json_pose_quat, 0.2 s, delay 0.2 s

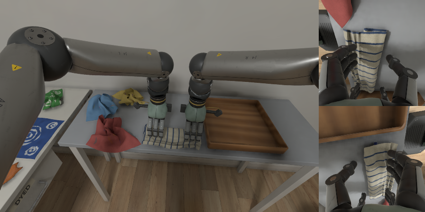R 586 -92 36, -3 0 -100, -100 6 3, 74, tips 0 -47 145, 23 45 147, 0 45 147, -23 45 147. L 592 54 36, -2 1 -100, 100 -7 -2, 71, tips 0 45 145, 23 -44 146, 0 -44 147, -23 -44 147. Base. Camera 140 7 551, 75 7 -66, 9 -100 0
{"right": {"position": [0.586, -0.092, 0.036], "rotation": [0.011, 0.686, -0.728, -0.009], "gripper": 0.074, "thumb": [0.000, -0.047, 0.145], "index": [0.023, 0.045, 0.147], "middle": [0.000, 0.045, 0.147], "ring": [-0.023, 0.045, 0.147]}, "left": {"position": [0.592, 0.054, 0.036], "rotation": [0.010, -0.732, -0.682, 0.003], "gripper": 0.071, "thumb": [0.000, 0.045, 0.145], "index": [0.023, -0.044, 0.146], "middle": [0.000, -0.044, 0.147], "ring": [-0.023, -0.044, 0.147]}, "base": [0.000, 0.000, 0.000]}

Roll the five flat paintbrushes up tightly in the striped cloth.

{"right": {"position": [0.585, -0.092, 0.035], "rotation": [0.012, 0.686, -0.728, -0.009], "gripper": 0.068, "thumb": [0.000, -0.043, 0.145], "index": [0.023, 0.041, 0.147], "middle": [0.000, 0.041, 0.147], "ring": [-0.023, 0.040, 0.147]}, "left": {"position": [0.590, 0.054, 0.035], "rotation": [0.010, -0.732, -0.681, 0.004], "gripper": 0.066, "thumb": [0.000, 0.044, 0.145], "index": [0.023, -0.042, 0.146], "middle": [0.000, -0.042, 0.147], "ring": [-0.023, -0.043, 0.147]}}
